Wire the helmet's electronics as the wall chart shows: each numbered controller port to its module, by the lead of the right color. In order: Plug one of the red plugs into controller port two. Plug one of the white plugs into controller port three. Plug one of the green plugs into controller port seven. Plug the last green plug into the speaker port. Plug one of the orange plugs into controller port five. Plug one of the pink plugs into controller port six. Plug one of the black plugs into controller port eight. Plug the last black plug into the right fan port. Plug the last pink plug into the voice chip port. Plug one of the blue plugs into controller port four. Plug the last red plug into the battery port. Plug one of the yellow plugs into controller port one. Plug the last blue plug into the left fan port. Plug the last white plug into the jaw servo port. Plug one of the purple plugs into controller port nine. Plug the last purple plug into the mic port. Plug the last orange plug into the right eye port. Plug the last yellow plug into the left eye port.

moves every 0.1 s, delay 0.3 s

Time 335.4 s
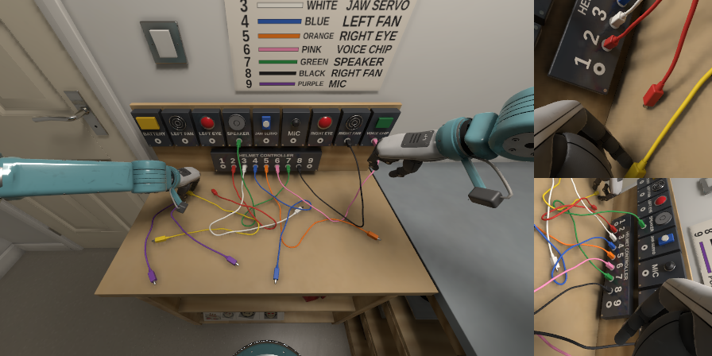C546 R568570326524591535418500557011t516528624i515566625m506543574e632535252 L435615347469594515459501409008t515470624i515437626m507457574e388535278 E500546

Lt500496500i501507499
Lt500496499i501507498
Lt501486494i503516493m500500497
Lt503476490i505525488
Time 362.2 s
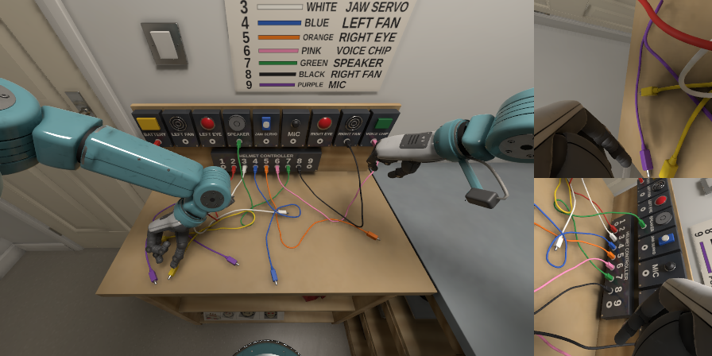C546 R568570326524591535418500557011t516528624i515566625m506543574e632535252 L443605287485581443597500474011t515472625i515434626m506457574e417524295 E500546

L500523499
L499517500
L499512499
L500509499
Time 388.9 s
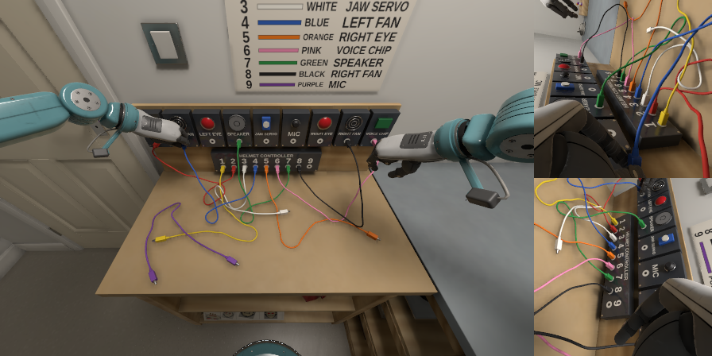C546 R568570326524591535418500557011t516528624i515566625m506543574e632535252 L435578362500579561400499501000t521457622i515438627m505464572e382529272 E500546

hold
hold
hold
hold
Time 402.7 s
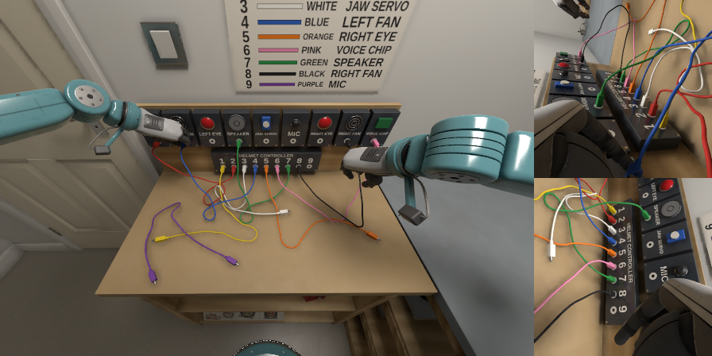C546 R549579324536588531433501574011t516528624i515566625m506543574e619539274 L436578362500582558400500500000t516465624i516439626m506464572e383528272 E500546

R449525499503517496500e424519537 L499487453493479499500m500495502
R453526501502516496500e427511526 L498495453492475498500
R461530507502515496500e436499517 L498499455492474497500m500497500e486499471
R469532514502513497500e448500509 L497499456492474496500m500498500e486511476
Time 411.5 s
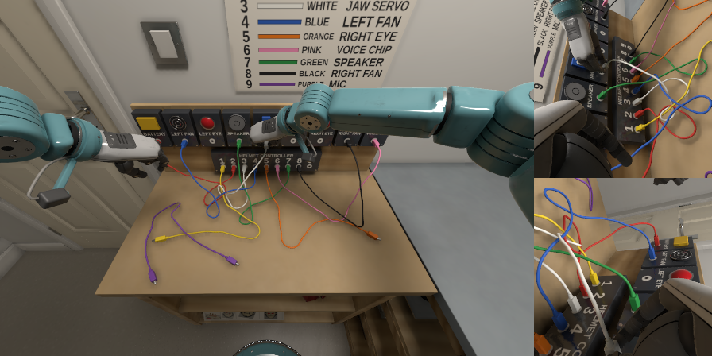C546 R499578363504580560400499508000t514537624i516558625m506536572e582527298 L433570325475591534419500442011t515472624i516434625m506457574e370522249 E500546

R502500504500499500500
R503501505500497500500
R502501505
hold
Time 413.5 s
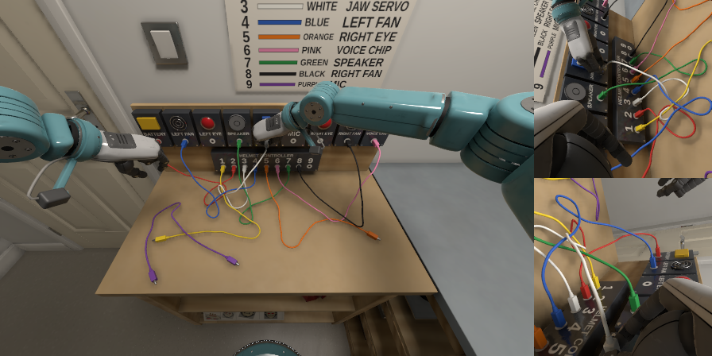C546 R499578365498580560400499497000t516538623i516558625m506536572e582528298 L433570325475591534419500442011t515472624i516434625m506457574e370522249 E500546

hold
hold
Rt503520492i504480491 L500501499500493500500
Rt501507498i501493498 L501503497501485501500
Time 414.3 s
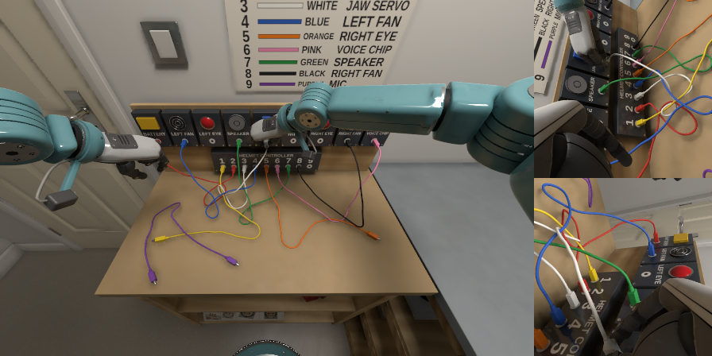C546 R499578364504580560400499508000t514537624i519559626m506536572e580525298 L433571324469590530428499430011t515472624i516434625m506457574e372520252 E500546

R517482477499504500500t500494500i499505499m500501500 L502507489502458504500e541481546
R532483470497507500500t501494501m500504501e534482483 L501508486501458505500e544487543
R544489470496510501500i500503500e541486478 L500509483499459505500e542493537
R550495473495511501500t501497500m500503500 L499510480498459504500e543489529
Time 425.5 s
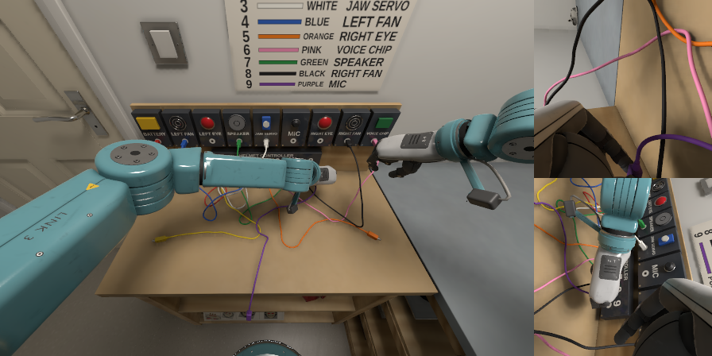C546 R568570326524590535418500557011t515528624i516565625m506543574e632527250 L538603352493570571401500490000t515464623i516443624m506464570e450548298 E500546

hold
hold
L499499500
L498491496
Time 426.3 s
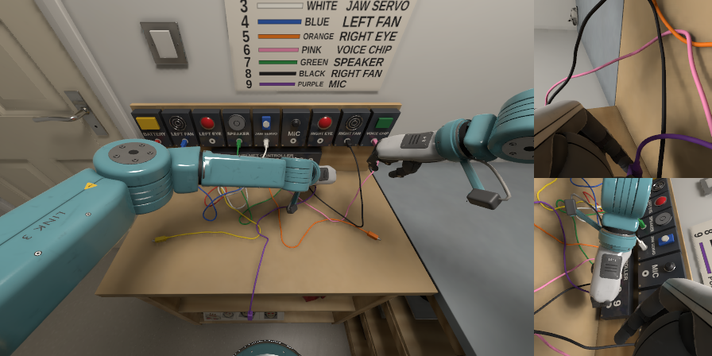C546 R568570326524590535417500556011t515528624i516565625m506543574e632526250 L537599351493570571401500490000t515464623i516443624m506464570e448546299 E500546

L489444490505500501500
L489443493507500501500
L489443494508500501500
L489443495508500501500
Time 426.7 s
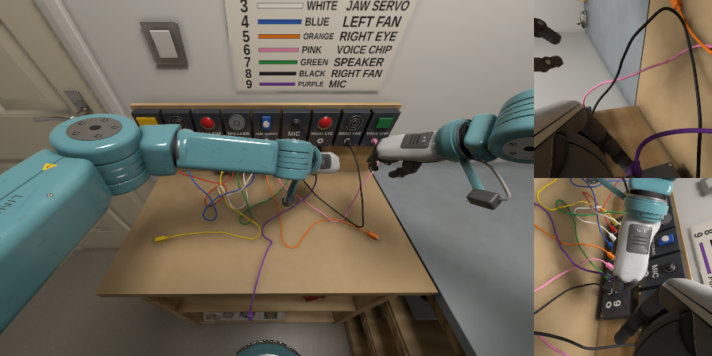C546 R568570326524590535417500556011t515528624i516565625m506543574e632527250 L533580346493567574400500490000t515464623i516443624m506464570e441532300 E500546

L489442495508500501500e488463492
L489443495508500501500
L489443495508500501500
L489444495508499501500
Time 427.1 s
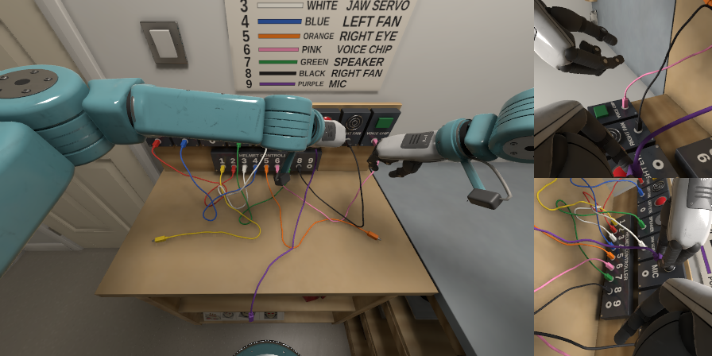C546 R568570326524590535417500556011t515528624i516565625m506543574e632526250 L528556343492558581400500491000t515464623i516443624m506464570e435518297 E500546

L490444495508500501500
L490447495507500501500e492473487
L491452496506500500500e494475487
L493465497505500500500
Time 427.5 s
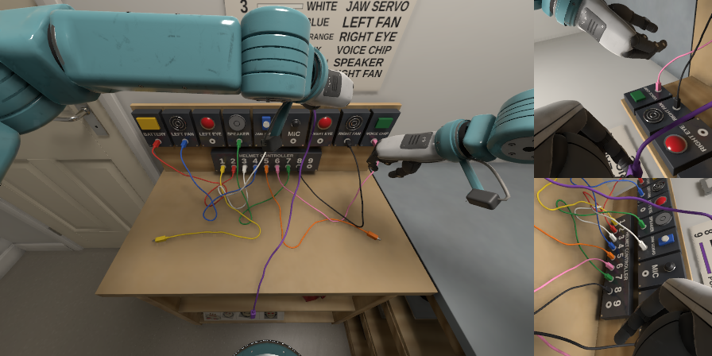C546 R568570326524590535417500557011t515528624i516565625m506543574e632527250 L523531341491548588400500490000t515464623i516443624m506464570e431506293 E500546

L496478499503500500500
L498490500
L500497500501499500500
L500500500
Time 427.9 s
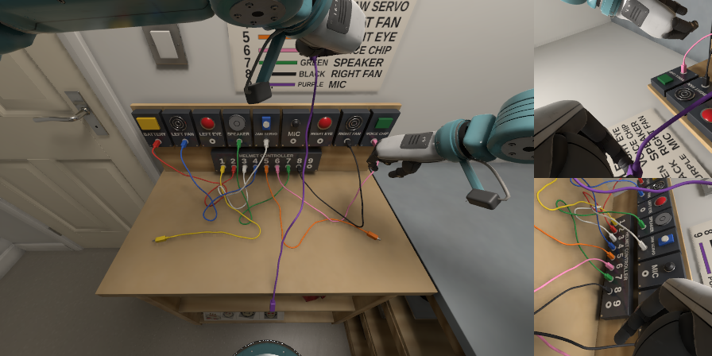C546 R568570326524590536417500557011t515528624i516565625m506543574e632527251 L520513340492540591400500491000t515464623i516443624m506464570e428498289 E500546

hold
hold
hold
hold
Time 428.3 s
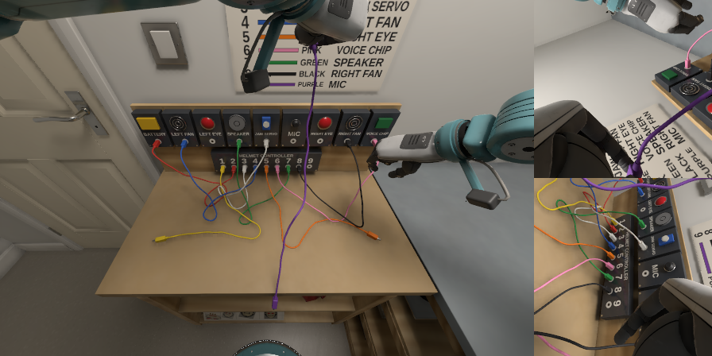C546 R568570326524590535418500557011t515528624i516565625m506543574e632527251 L520511340491539592401500490000t515464623i516443624m506464570e428498289 E500546

hold
L496495500
L491490501501500500500
L485482501502501500500
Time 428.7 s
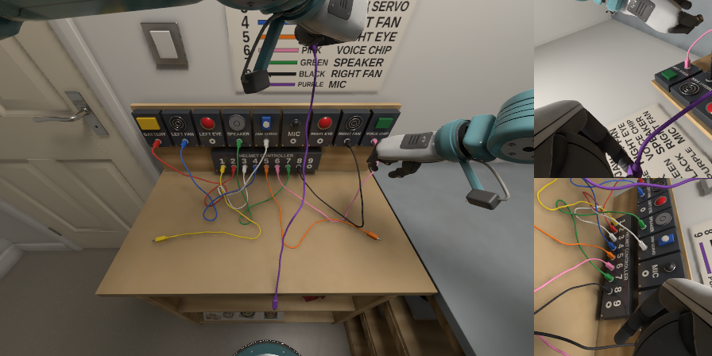C546 R568570326524590535417500557011t515528624i516565625m506543574e632527250 L520511340491539592401500490000t515464623i516443624m506464570e428498289 E500546

L480476502502500500500
L479475502502500500500
L481477502502500500500
L486483501502500500500
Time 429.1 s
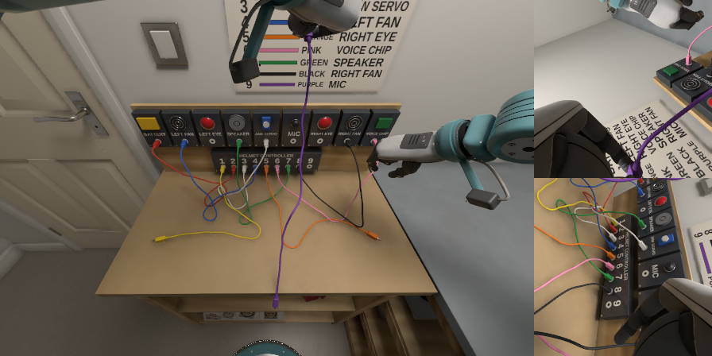C546 R568570326524590535417500556011t515528624i516565625m506543574e632527250 L515506340491537592400500490000t515464623i516443624m506464570e423496286 E500546

L491490501
L496496500
L499498500
hold
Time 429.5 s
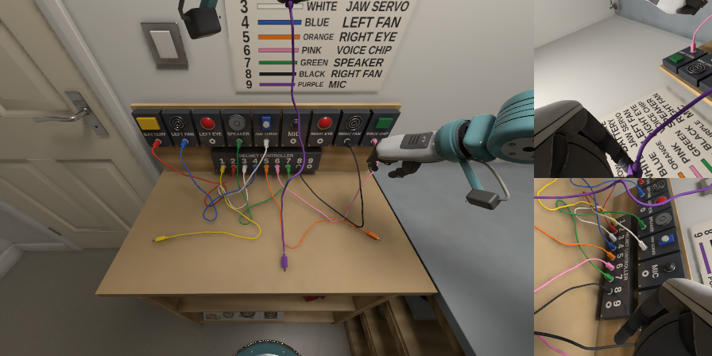C546 R568570326524590535417500556011t515528624i516565625m506543574e632527250 L508497341491535593400500490000t515464623i516443624m506464570e419495284 E500546

hold
hold
hold
hold
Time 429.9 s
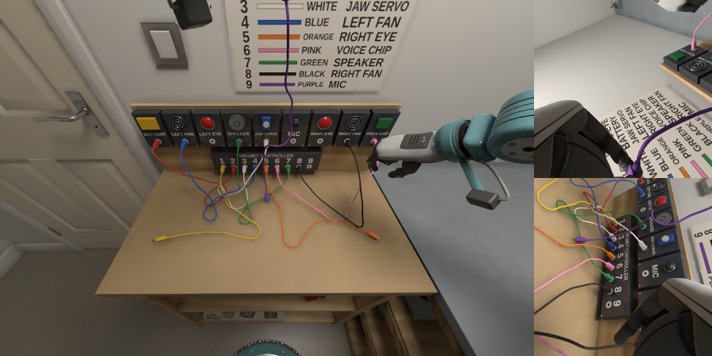C546 R568570326524590535418500557011t515528624i516565625m506543574e632527250 L507496341491535593400500490000t515464623i516443624m506464570e418495284 E500546

hold
hold
hold
hold
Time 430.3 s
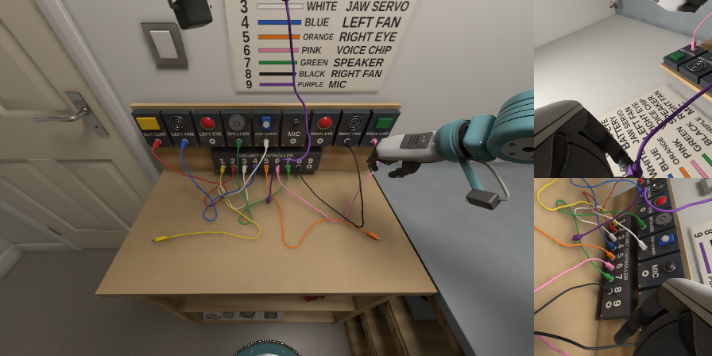C546 R568570326524590535418500557011t515528624i516565625m506543574e632527250 L507496341491535593400500490000t515464623i516443624m506464570e418495284 E500546

hold
hold
hold
hold
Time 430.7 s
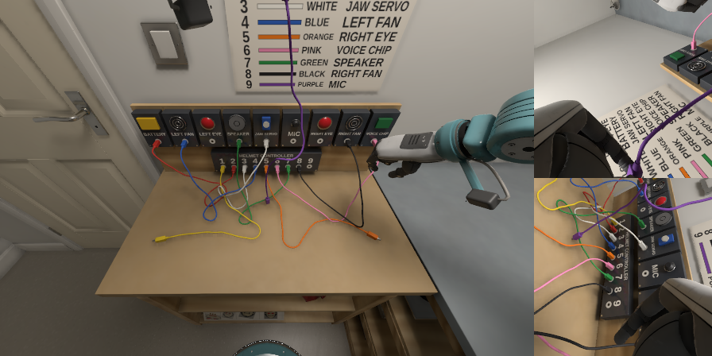C546 R568570326524590535417500557011t515528624i516565625m506543574e632527250 L507496341491535593400500490000t515464623i516443624m506464570e418495284 E500546

hold
hold
L499493499
L498485499e501491494
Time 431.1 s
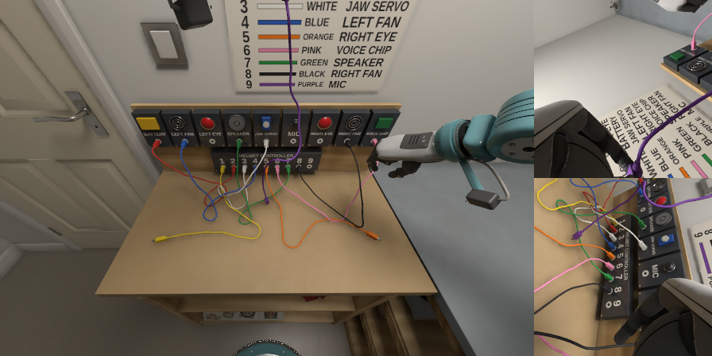C546 R568570326524590535417500557011t515528624i516565625m506543574e632527250 L507496341491535593400500490000t515464623i516443624m506464570e418495284 E500546

L496474497499501500500
L494467494498501500500
L487468487498501500500
L481474480498501500500
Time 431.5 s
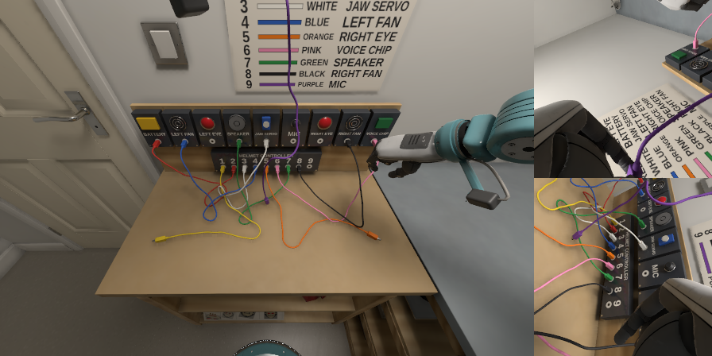C546 R568570326524590535417500557011t515528624i516565625m506543574e632527250 L506490340491535593400500491000t515464623i516443624m506464570e419492282 E500546

L475484475498501500500
L473492472
L472498471499500500500
L472500471499500500500e472501482
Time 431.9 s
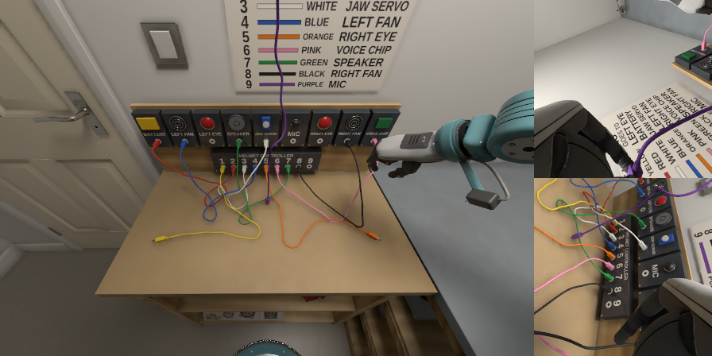C546 R568570326524590535417500556011t515528624i516565625m506543574e632527250 L500480334493538592400500492000t515464623i516443624m506464570e414488277 E500546

L472500471498500500500
L472500470
R500500500 L473503471
L474508473498501500500
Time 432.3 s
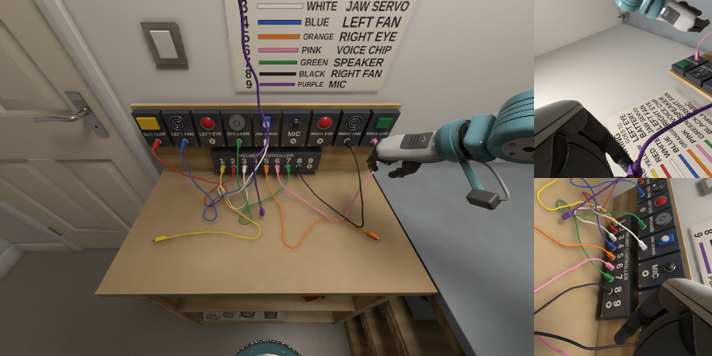C546 R568570326524590535417500556011t515528624i516565625m506543574e632527250 L488479322493539592400500493000t515464623i516443624m506464570e402489270 E500546

L478518478497501500500
L484528484497500500500
L491536491497500500500e483515493
L497538496497500500500e487514496
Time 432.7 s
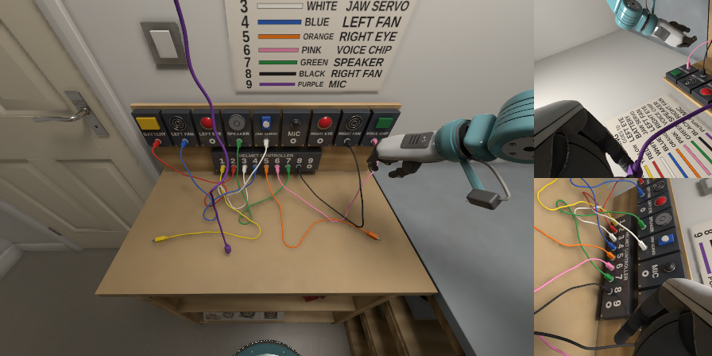C546 R568570326524590536417500556011t515528624i516565625m506543574e632527250 L476483308495541591400500494000t515464623i516443624m506464570e391494263 E500546

L499537499e491513499
L500534501498500500500e493512500
L500525501498500500500e496509501
L500516500
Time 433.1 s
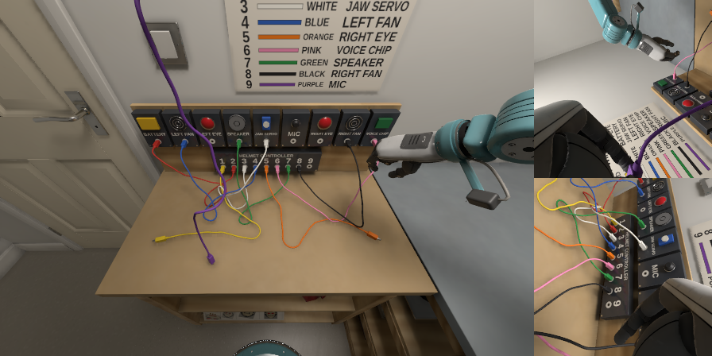C546 R568570326524590535417500557011t515528624i516565625m506543574e632527250 L474497306495544590400500494000t515464623i516443624m506464570e385500261 E500546

hold
L500502500
hold
hold
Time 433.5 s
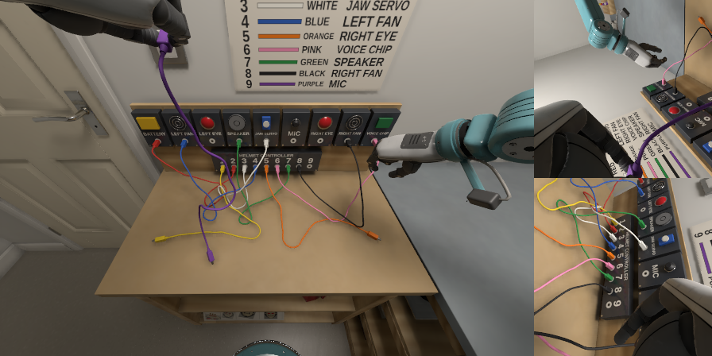C546 R568570326524590535417500556011t515528624i516565625m506543574e632526250 L474506306494545589400500494000t515464623i516443624m506464570e384503261 E500546

hold
hold
hold
hold
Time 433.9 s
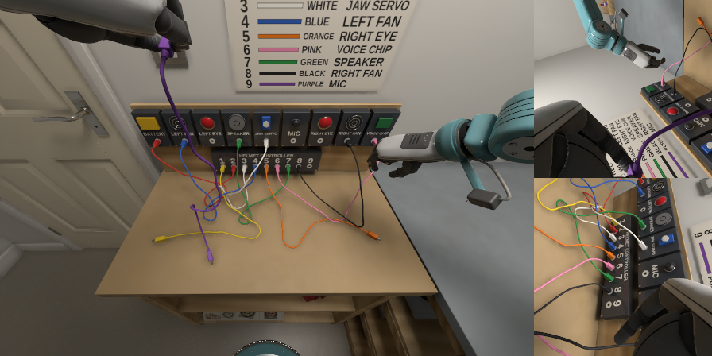C546 R568570326524590535417500557011t515528624i516565625m506543574e632526250 L474506306494545589400500494000t515464623i516443624m506464570e383503261 E500546

hold
hold
hold
hold
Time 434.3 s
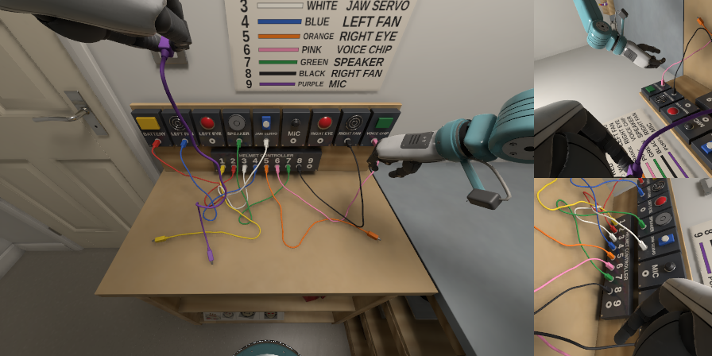C546 R568570326524590535418500557011t515528624i516565625m506543574e632527250 L474506306494545589400500494000t515464623i516443624m506464570e384503261 E500546

hold
hold
hold
hold
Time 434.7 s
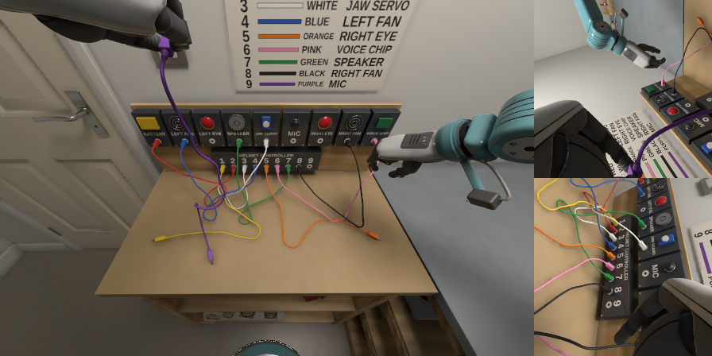C546 R568570326524590535417500557011t515528624i516565625m506543574e632527250 L474506306494545589400500494000t515464623i516443624m506464570e384503261 E500546

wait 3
L509502504499500500500
L521506508
L536511515498499500500
L547514520498499500500
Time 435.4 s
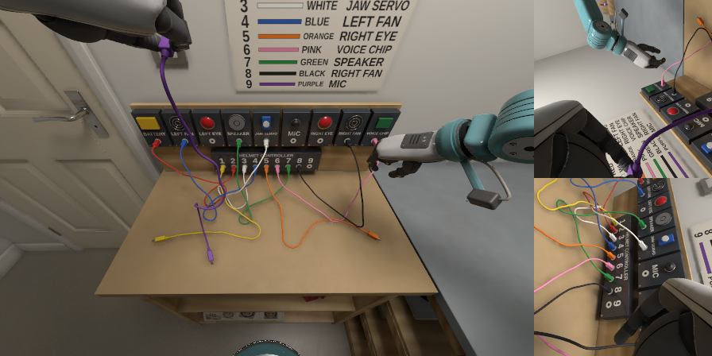C546 R568570326524590536417500557011t515528624i516565625m506543574e632527250 L475506306495546589400500494000t515464623i516443624m506464570e385502263 E500546

L552517522498499500500e548487533
L552521523498500500500e548493530
L548526524497500499500
L545531525496499499500
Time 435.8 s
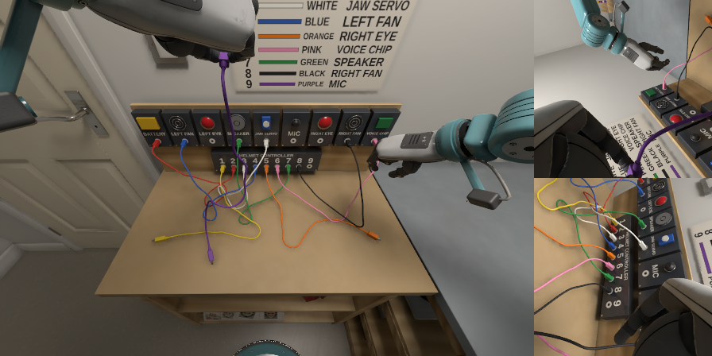C546 R568570326524590535418500557011t515528624i516565625m506543574e632526250 L496513315493549587400500492000t515464623i516443624m506464570e401497276 E500546

L540536526496499499500
L536541526495500499500
L532545525495500499500
L529547525495500499500e527524516
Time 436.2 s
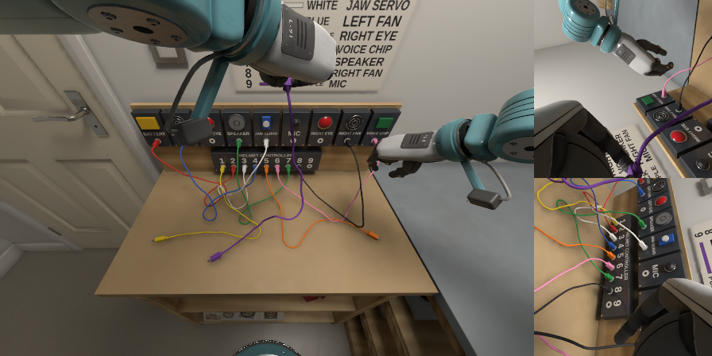C546 R568570326524590535418500557011t515528624i516565625m506543574e632526250 L512525325492554584400500491000t515464623i516443624m506464570e420500287 E500546

L526549523494500499500
L522552520494500499500
L518555518494500499500
L514557516494500499500
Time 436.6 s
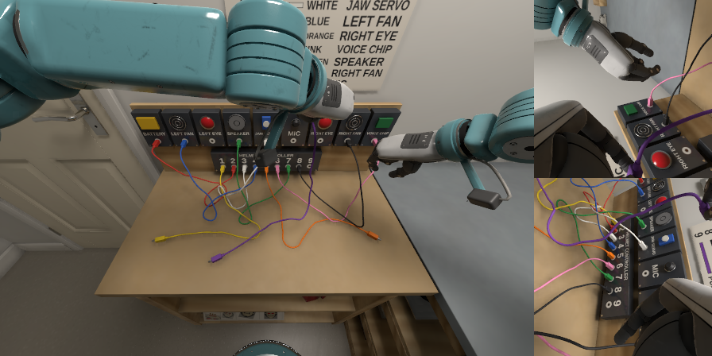C546 R568570326524590535418500557011t515528624i516565625m506543574e632526250 L525545335492561579401500490000t515464623i516443624m506464570e432510295 E500546

L512558514495500499500e513534506
L510558512495501500500
L509558513495501500500
L509558515495500499500
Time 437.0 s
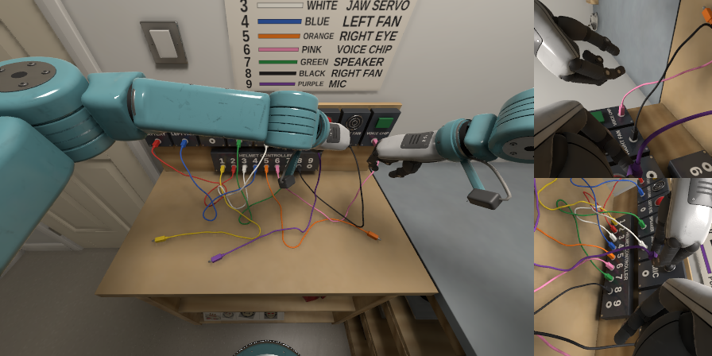C546 R568570326524590535418500557011t515528624i516565625m506543574e632526250 L532569342492567574401500489000t515464623i516443624m506464570e440525299 E500546

L510553517496500499500
L509546518
L506533516
L503521511e507520496
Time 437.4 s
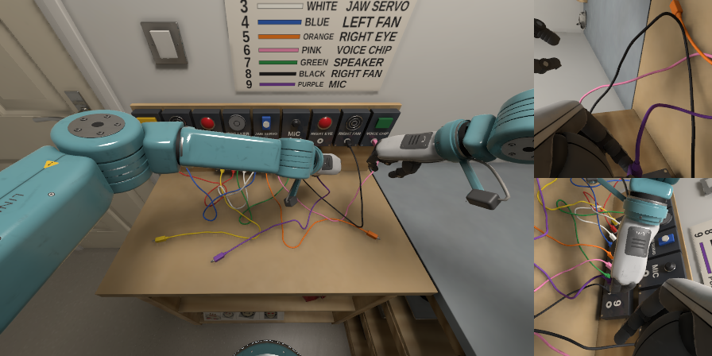C546 R568570326524590535418500557011t515528624i516565625m506543574e632527250 L536594348493573568401500490000t515464623i516443624m506464570e447541299 E500546

L501509505e502513498
L500503502
hold
hold
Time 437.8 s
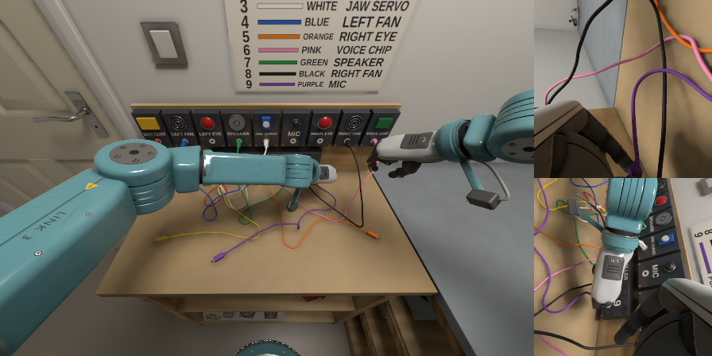C546 R568570326524590535417500557011t515528624i516565625m506543574e632526250 L538604352493573568400500490000t515464623i516443624m506464570e451549298 E500546

hold
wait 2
L499502507505500501500m500501502e501510498
L499505514509500501500e502519495
L499505516507500501500e504516495
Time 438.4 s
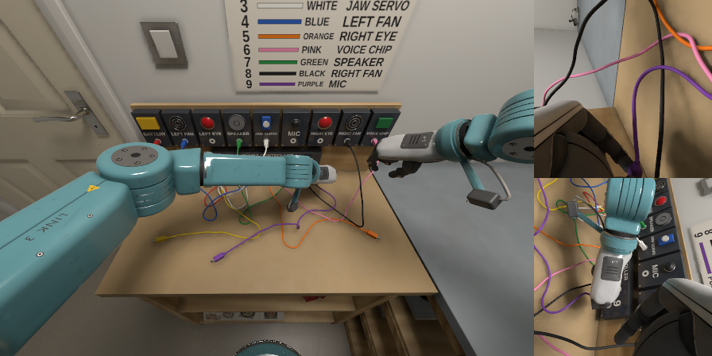C546 R568570326524590535417500557011t515528624i516565625m506543574e632527250 L538604353493573568400500490000t515464623i516443624m506464570e450549298 E500546

L500501515e505508497
L500500512e504505498
L500500509e503504499
L500499507e502504499
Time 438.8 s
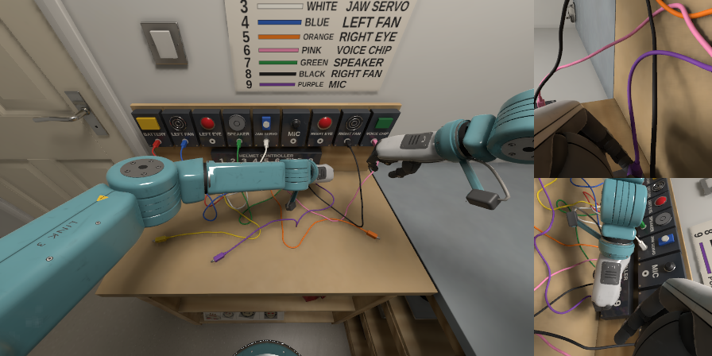C546 R568570326524590535418500557011t515528624i516565625m506543574e632526250 L538605360492566574401500490000t515464623i516443624m506465572e452555296 E500546

L500500505e502504498
L499500504
hold
hold
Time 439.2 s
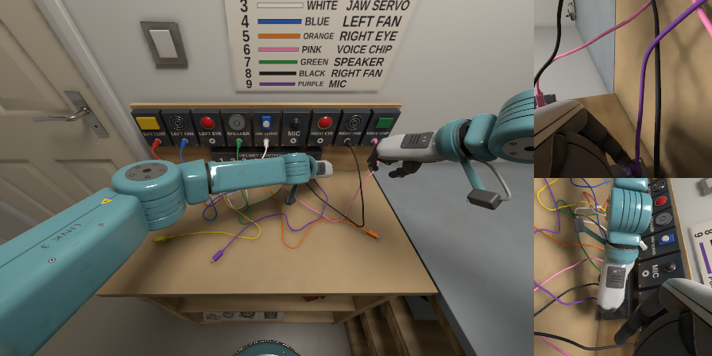C546 R568570326524590536417500557011t515528624i516565625m506543574e632527250 L538605362493566574400500490000t515464624i516443624m506465572e453557296 E500546

hold
L498500502501499500500
hold
hold
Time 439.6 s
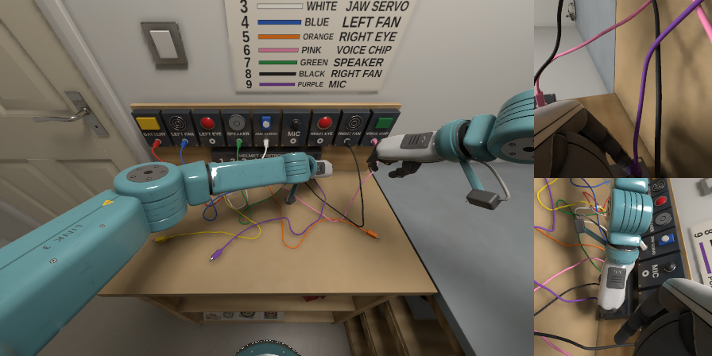C546 R568570326524590535418500557011t515528624i516565625m506543574e632527250 L538605362493566574400500490000t515464624i516443624m506465572e453557296 E500546

hold
hold
hold
hold
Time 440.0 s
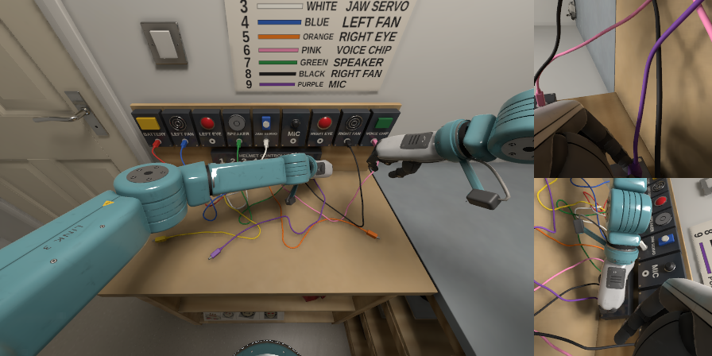C546 R568570326524590535417500557011t515528624i516565625m506543574e632527251 L538605362492566575401500490000t515464624i516443624m506465572e453557295 E500546

L497501505500503500500
L496501508500507500500e496498502
L496500509500507500500e496499501
L496501510501505500500e498500501
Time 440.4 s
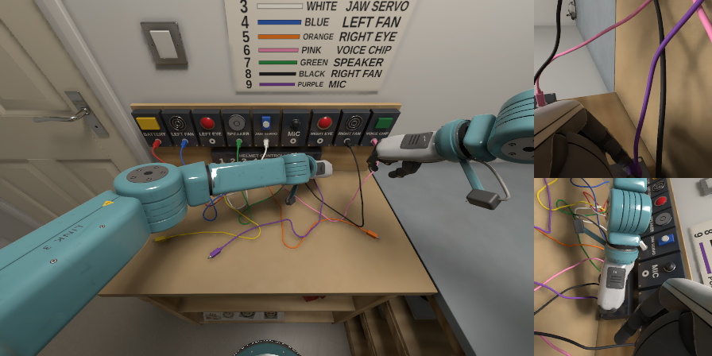C546 R568570326524590536417500557011t515528624i516565625m506543574e632527251 L538605363495566575400500493000t516464624i517443624m506465572e453557296 E500546

L496501510e499499501
Le500499500
hold
hold
